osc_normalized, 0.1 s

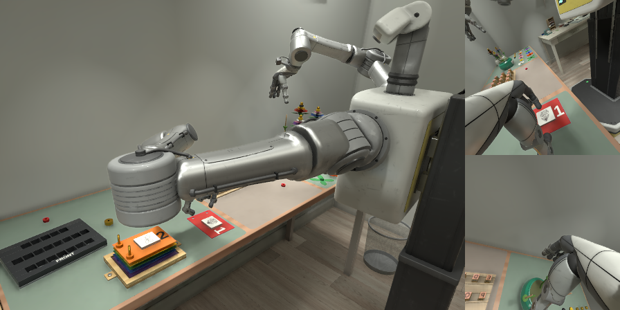R 602 -304 318, 1 0 -100, 87 -49 1, 104, tips 9 -10 133, 25 112 135, 7 113 135, -11 113 131. L 439 281 75, -16 1 -99, 5 100 0, 34, tips 14 -16 125, 16 -85 126, 7 -47 80, -11 -44 71. Base. Camera -161 834 569, 62 -70 -36, -73 -68 5

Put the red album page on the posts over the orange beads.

[0.000, 0.000, 0.000, 0.000, 0.000, 0.000, -1.00, 0.000, 0.000, 0.000, 0.000, 0.000, 0.000, 0.000, 0.000, 0.000, 0.000, 0.000, 0.000, 0.006, -0.088, -0.056, 0.001, -0.010, -0.025, 0.35, 0.000, 0.000, 0.000, 0.000, 0.000, 0.000, 0.000, 0.000, 0.000, 0.000, 0.000, 0.000, 0.000, 0.000, 0.000]
